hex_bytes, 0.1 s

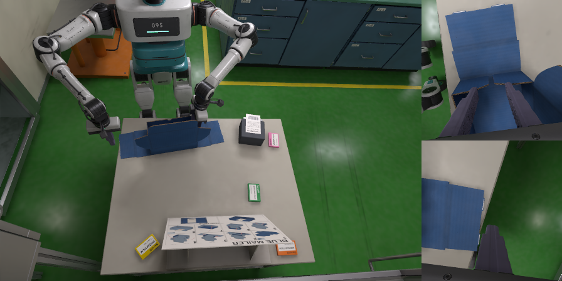R -369 1041 573, 0 100 0, -98 0 -22, 0. L 13 1007 658, -13 99 -4, 22 -2 -98, 52. Base. Camera 1885, 8 86 50, 100 -9 0

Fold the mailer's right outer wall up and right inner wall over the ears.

8027F7802800800800FFF80080080080080080094A800800800
